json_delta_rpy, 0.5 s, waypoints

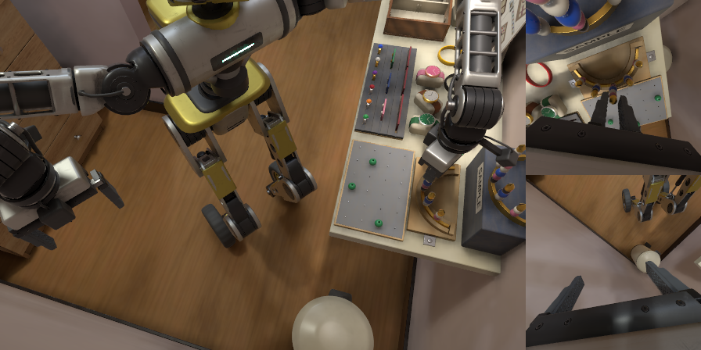R 252 -392 272, 0 0 -100, 0 100 0, 110. L 487 212 109, 0 0 -100, 11 -99 0, 19. Base. Camera 627 -238 812, -43 20 -88, 56 82 -9

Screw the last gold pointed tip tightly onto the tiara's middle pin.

{"right": {"position": {"x": 0.0, "y": -0.1, "z": 0.0}}, "left": {"rotation": {"roll": 0.0, "pitch": 0.0, "yaw": 23.5}, "grip": 0.08}, "base": {"forward": -0.3, "left": 0.0, "turn_left": 0.0}}
